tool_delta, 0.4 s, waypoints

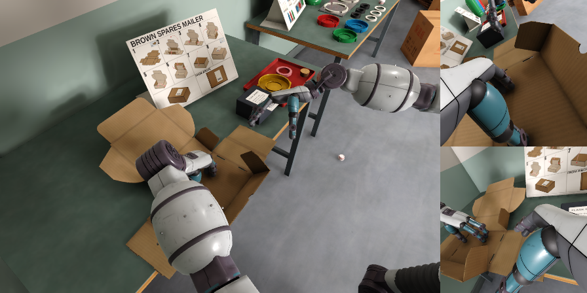R 169 663 695, -37 60 -71, -86 5 50, 119, tips 21 -14 152, 30 130 154, 6 130 154. L -60 739 518, 4 100 -1, -46 1 -89, 97, tips 21 0 153, 30 -117 155, 5 -117 153. Base. Camera 1540, 0 74 68, 100 0 0

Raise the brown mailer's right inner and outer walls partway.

R460475495492491467499t500500500i500500500m500500500 L501503512496502500501t500500501i500500500m500500501 B500500500
